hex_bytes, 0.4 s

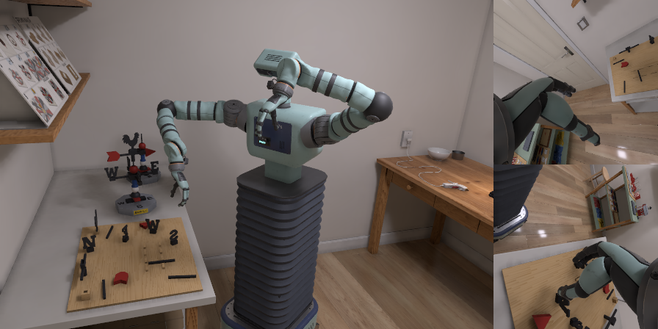R -255 672 1400, -35 94 0, 67 25 -70, 53, tips 12 7 105, 17 72 105, 3 72 105. L 76 305 1150, 0 100 0, 61 -1 79, 81, tips 13 10 103, 18 -89 104, 3 -90 105. Base. Camera 807, 1 34 94, 100 -4 0

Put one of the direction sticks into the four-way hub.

7FE80A7FB8008008005828008008008008008008008008007F4803801800800800000800800800800800800800800800C30C54809
